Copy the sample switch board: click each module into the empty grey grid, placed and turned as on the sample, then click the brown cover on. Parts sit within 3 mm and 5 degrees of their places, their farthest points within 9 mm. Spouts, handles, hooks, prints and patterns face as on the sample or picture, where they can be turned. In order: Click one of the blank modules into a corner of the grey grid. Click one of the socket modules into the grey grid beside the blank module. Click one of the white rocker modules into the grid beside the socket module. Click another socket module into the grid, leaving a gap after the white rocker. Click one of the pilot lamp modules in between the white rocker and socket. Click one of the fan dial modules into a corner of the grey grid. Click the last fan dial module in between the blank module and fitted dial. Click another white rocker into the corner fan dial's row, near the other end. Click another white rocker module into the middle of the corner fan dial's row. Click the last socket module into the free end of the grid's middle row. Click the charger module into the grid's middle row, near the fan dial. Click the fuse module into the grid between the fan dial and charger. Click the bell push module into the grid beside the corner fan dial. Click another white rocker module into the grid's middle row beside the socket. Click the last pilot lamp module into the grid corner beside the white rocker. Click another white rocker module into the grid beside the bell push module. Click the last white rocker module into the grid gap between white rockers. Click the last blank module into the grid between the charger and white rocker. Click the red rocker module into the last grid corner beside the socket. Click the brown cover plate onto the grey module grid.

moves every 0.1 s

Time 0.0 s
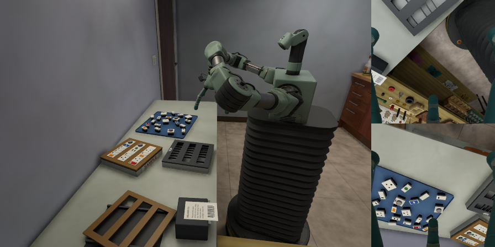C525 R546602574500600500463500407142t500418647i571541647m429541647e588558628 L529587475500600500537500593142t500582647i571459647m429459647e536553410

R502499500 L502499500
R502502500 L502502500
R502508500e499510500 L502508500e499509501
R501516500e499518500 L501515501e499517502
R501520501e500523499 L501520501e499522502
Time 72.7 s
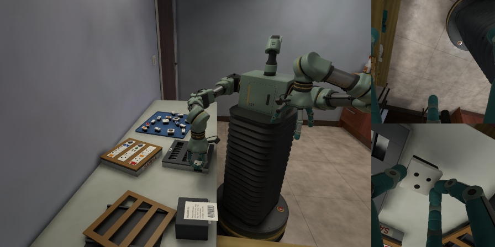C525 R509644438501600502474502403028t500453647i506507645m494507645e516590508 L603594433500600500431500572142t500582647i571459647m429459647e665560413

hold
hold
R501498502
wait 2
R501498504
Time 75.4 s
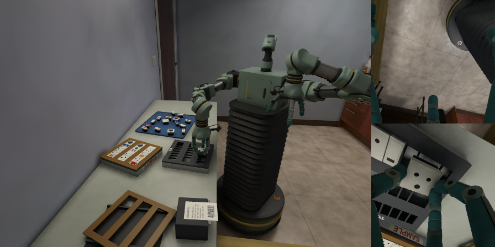C525 R515644466501600502475503403028t500453647i506508645m494507645e521590536 L609594461500600500430500572142t500582647i571459647m429459647e671560441

hold
hold
hold
hold
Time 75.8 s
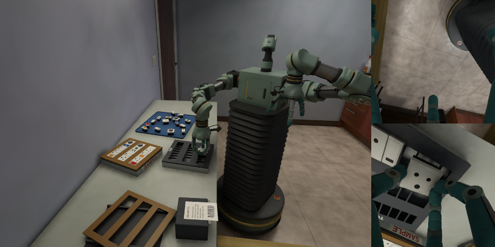C525 R515644466501600502475503403028t500453647i506508645m494507645e521590536 L609594461500600500430500572142t500582647i571459647m429459647e671560441

R498502501499503500500
R496507500498506499500
R496512500
R497514501
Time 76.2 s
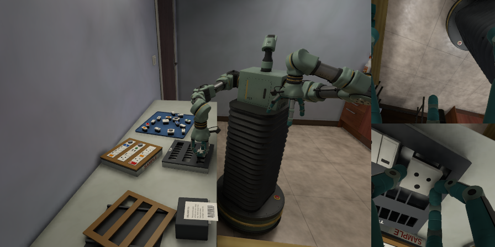C525 R514647466502600501471501404028t500453647i506508645m494507645e520592536 L609594461500600500430500572142t500582647i571459647m429459647e671560441

R498515502
R500515503500501500500
R500514502
R500517503
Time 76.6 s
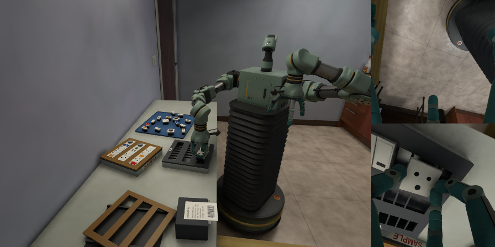C525 R514649466502600501470501405028t500453647i506507645m495508645e521594536 L610594462500600500430500572142t500582647i571459647m429459647e671560441

R499518503
R499517503500500500500
Rm507489495
hold
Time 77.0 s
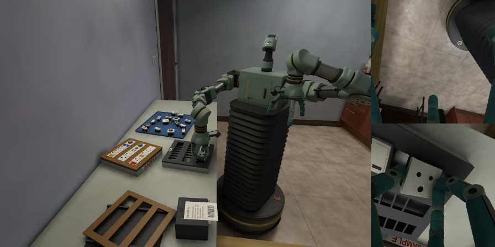C525 R514651465502600501470501405029t500454647i509507647m500509642e522595535 L609594461500600500430500572142t500582647i571459647m429459647e671560441

hold
hold
R499514504
R499518505
R499519505
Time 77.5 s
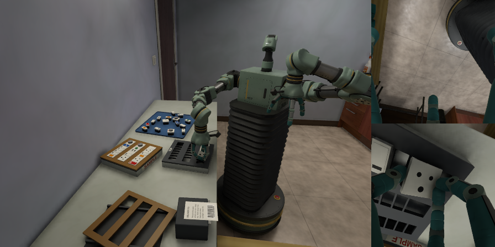C525 R514651465501600500470501405029t500455647i509507647m500509642e522595535 L610594462500600500430500572142t500582647i571459647m429459647e671560441

hold
R498514504
R498510504
hold
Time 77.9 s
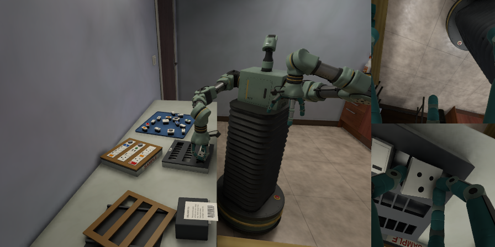C525 R514651465502600500469501405029t500455647i510508647m500510642e522595535 L610594462500600500430500572142t500582647i571459647m429459647e671560441

hold
hold
R499516504
R499522505
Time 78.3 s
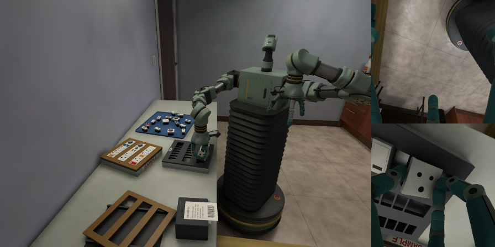C525 R514651465502600500469501405029t500455647i510508647m500510642e521595535 L609594461500600500430500572142t500582647i571459647m429459647e671560441

R499523505
R499522505
R498516504
R498510503
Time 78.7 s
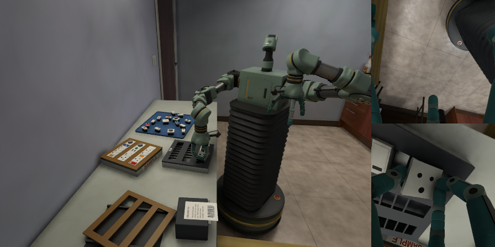C525 R514651465501600500470501405029t500456646i510508647m501510642e522595535 L610594462500600500430500572142t500582647i571459647m429459647e671560441

R498509503
hold
hold
R498509504
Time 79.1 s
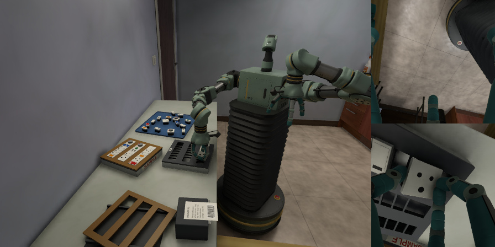C525 R514651465502600501470501405029t500455646i510508647m501510642e522595535 L609594461500600500430500572142t500582647i571459647m429459647e671560441

hold
hold
Rt500483500i499500500m501500500
Rt500476499
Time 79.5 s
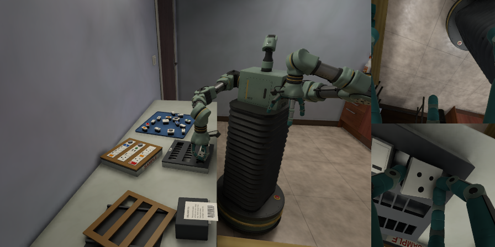C525 R514651465501600501470501405034t500449647i511507647m501509642e522595535 L609594461500600500430500572142t500582647i571459647m429459647e671560441

Rt500477498i499500500
Rt500487498m501500500
Rt500497499
Rt500502500
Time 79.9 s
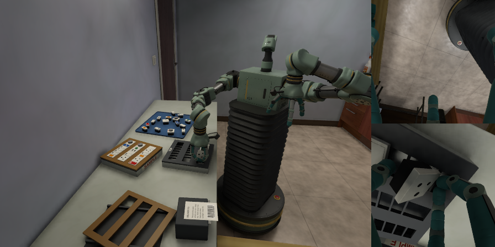C525 R513654465502600501470501405041t500439646i512507648m500510643e521596536 L609594461500600500430500572142t500582647i571459647m429459647e671560441

Rt500507500m501500499
Rt500511501i498500499
Rt500512501
Rt500505501
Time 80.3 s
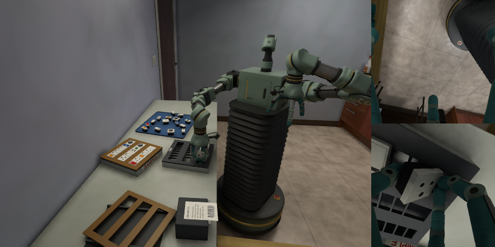C525 R513654466502600501470501405035t500450647i512509648m500511642e521597536 L609594461500600500430500572142t500582647i571459647m429459647e671560441

Rt500497500
Rt500491500
Rt500488499
Rt500494499
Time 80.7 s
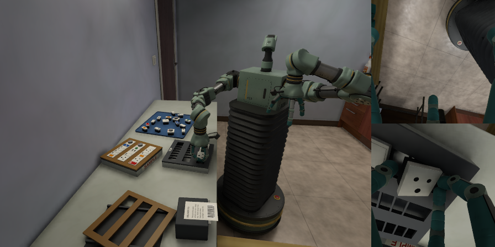C525 R514654466501600501470501405041t500441647i512508648m500510642e521597536 L609594461500600500430500572142t500582647i571459647m429459647e671560441

Rt500501500
R501496502t500505500
R502491502t500506500
R503485500t500503500
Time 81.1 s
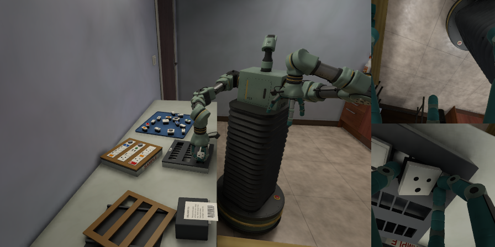C525 R514653466502600501470501405037t500445646i512508648m500510642e521596536 L609594461500600500430500572142t500582647i571459647m429459647e671560441

R504479499t500499500
R505475497
R505475497t500499500
R504478498
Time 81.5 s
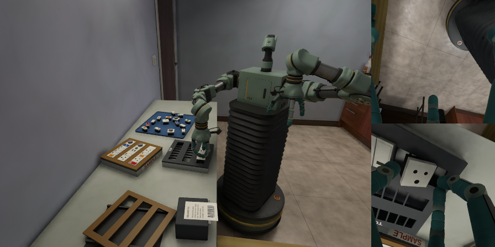C525 R515645464502600501470501405038t500444646i512508648m500510642e522592535 L609594461500600500430500572142t500582647i571459647m429459647e671560441

R503486499
R501492501
hold
hold
hold
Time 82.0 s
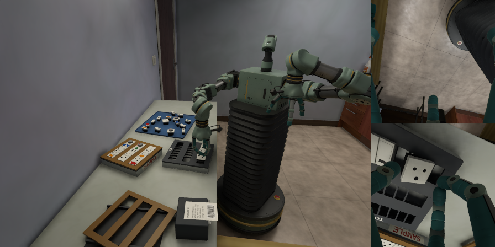C525 R515643464502600501470501405038t500444646i512508648m500510642e523589534 L609594461500600500430500572142t500582647i571459647m429459647e671560441

hold
Rt500496500i498498499m490495504
hold
hold
hold
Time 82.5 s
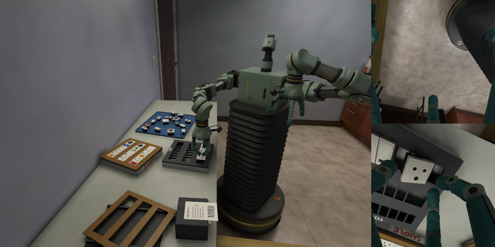C525 R515643464501600501470501405040t500440647i511506647m491505646e522589534 L609594461500600500430500572142t500582647i571459647m429459647e671560441

hold
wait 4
R502499505501496499500
R503499509502490499500
R504498513504484498500
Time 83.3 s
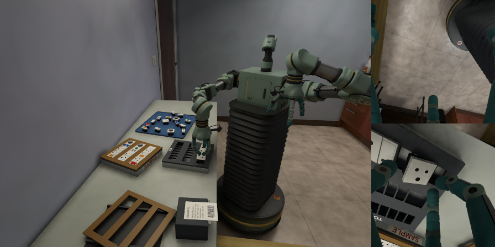C525 R516643465502600502475503403040t500440647i511506647m490505646e522589534 L609594461500600500430500572142t500582647i571459647m429459647e671560441

R505498516505479498500
R506498518505477497500
R507499519505476497500
R506498519505475496500
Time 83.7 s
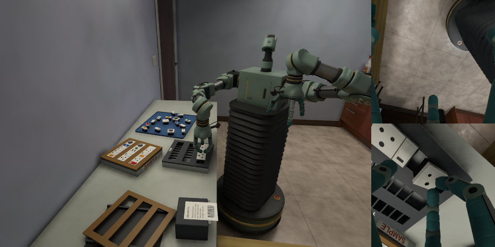C525 R517643470503600508500509400040t500440647i511506647m490505646e520588536 L609594461500600500430500572142t500582647i571459647m429459647e671560441

R506499519506475496500
R507498519506475495500
R507499519505476495500
R507499519505476495500
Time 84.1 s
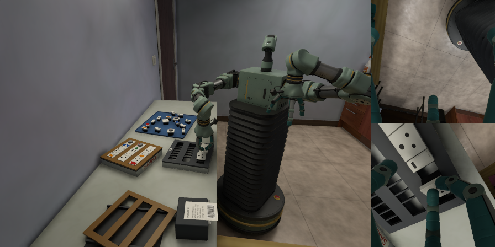C525 R519643476505599516528514405040t500440647i511506647m490505646e518586537 L609594461500600500430500572142t500582647i571459647m429459647e671560441

R506499519505476494500
R506499519505476494500
R506499519505476493500
R507499519505476493500
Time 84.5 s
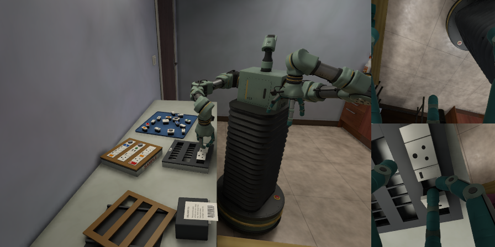C525 R521643482506597523553516417040t500440647i511506647m490505646e517585539 L609594461500600500430500572142t500582647i571459647m429459647e671560441

R507499519505476492500
R506498519504476492500
R506499519504476491500
R506499519504476491500
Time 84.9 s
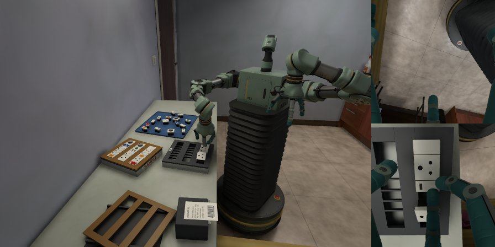C525 R523643487508595530574514434040t500440647i511506647m490505646e515583540 L609594461500600500430500572142t500582647i571459647m429459647e671560441

R507499519505477490500
R506499518504477490500
R506499518504477490500
R506499518504477489500
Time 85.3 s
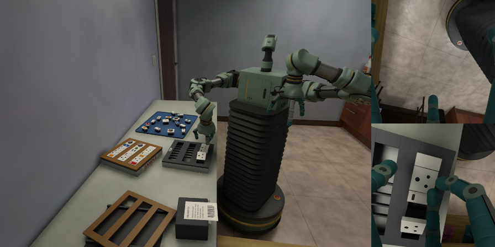C525 R525643493509593537590508456040t500440647i511506647m490505646e514582542 L609594461500600500430500572142t500582647i571459647m429459647e671560441

R506499518504478489500
R505499516503482491500
R504499513502486493500
R503499509501491495500
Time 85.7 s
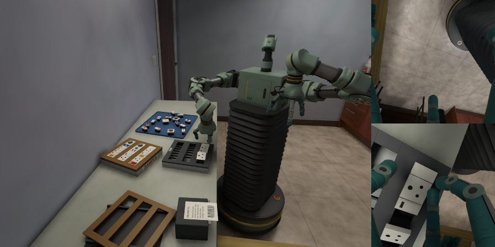C525 R526643497511590542597500475040t500440647i511506647m490505646e513580543 L609594461500600500430500572142t500582647i571459647m429459647e671560441

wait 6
R500499501
hold
hold
hold
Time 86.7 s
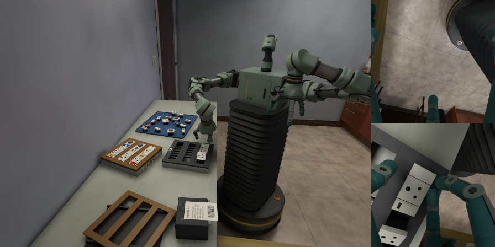C525 R526643498511590542597498478040t500440647i511506647m490505646e513580543 L609594461500600500430500572142t500582647i571459647m429459647e671560441

B501501500
B507505500
B518514500
B530523500
